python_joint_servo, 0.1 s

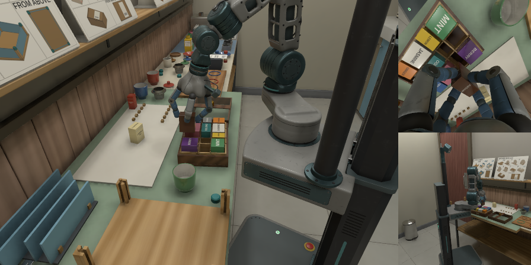R joints 51 -101 -2 133 6 36 18, 395 98 153, 21 11 -97, 86 45 24, 50, tips 0 -33 158, 22 0 155, 0 37 158, -23 0 156. Torso joints 591. Base. Camera -86 760 600, 47 -70 -54, -84 -54 -2
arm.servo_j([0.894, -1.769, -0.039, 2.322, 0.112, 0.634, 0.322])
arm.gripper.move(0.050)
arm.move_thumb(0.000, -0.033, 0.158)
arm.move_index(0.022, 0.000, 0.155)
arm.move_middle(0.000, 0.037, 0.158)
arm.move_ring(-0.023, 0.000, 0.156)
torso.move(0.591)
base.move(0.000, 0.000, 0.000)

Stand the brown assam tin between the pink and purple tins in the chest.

arm.servo_j([0.893, -1.791, -0.054, 2.341, 0.110, 0.639, 0.345])
arm.gripper.move(0.036)
arm.move_thumb(0.000, -0.021, 0.154)
arm.move_index(0.017, 0.000, 0.153)
arm.move_middle(0.000, 0.017, 0.152)
arm.move_ring(-0.018, 0.000, 0.153)
